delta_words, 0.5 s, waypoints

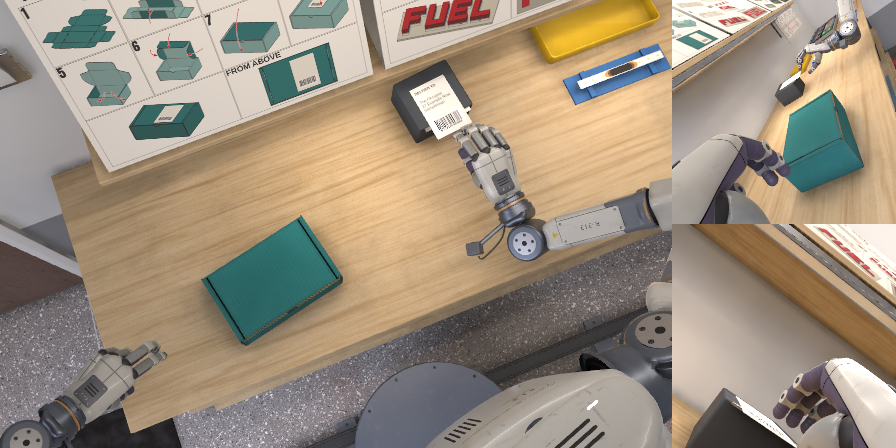R 225 1252 465, -39 53 75, -25 -85 47, 30, tips 15 25 124, 21 69 125, 4 70 125, -13 70 122, -27 72 109. L -338 1180 38, 23 94 26, -63 34 -70, 70, tips 15 -4 125, 23 -90 125, 6 -89 125, -10 -40 66, -22 -39 59. Base. Camera 1332, -1 97 24, 100 1 0

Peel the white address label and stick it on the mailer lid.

R left 18 down 3 away 36 tipaway 0 open 1t500500500i500500500m500501499r500500500l500500500 L right 0 open 1t500500500i500500500m500501500r500500500l500500500 B500500500
